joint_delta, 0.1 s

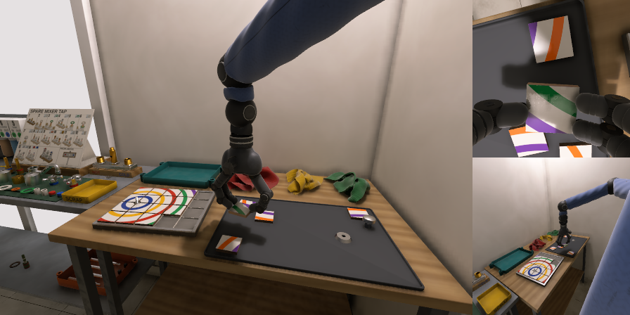R joints 109 46 -117 116 -73 6 63, 684 -275 75, 0 0 -100, -7 100 0, 46, tips 0 -35 159, 15 34 161, -15 34 160. Torso joints 634. Base. Camera 225 -572 390, 79 54 -29, 56 -83 -1

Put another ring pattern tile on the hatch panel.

R492471521538497498734485t500505498i500497499m500497499 B500500500
